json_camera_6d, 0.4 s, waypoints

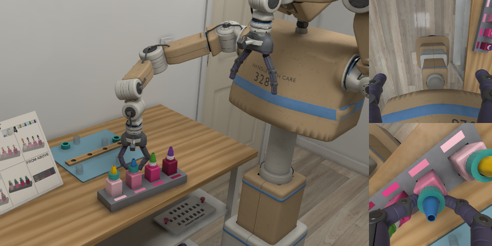R -188 161 1590, -6 90 44, -100 -5 -3, 31, tips 0 -23 145, 0 25 146. L 198 -119 1246, -7 90 44, -71 -35 61, 126, tips 0 75 146, 0 -74 147. Base. Camera 973, 7 -90 -44
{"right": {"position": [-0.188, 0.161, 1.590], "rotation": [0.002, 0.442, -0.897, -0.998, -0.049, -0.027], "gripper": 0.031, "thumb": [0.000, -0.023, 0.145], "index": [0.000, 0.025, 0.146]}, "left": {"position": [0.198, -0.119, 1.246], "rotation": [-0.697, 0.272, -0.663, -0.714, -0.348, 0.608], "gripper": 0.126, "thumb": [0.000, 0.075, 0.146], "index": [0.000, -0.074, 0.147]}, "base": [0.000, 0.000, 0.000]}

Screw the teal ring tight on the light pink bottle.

{"right": {"position": [-0.187, 0.159, 1.589], "rotation": [0.050, 0.444, -0.894, -0.997, -0.026, -0.068], "gripper": 0.036, "thumb": [0.000, -0.027, 0.146], "index": [0.000, 0.028, 0.146]}, "left": {"position": [0.198, -0.119, 1.246], "rotation": [-0.697, 0.271, -0.663, -0.714, -0.348, 0.608], "gripper": 0.126, "thumb": [0.000, 0.075, 0.146], "index": [0.000, -0.074, 0.147]}, "base": [0.000, 0.000, 0.000]}
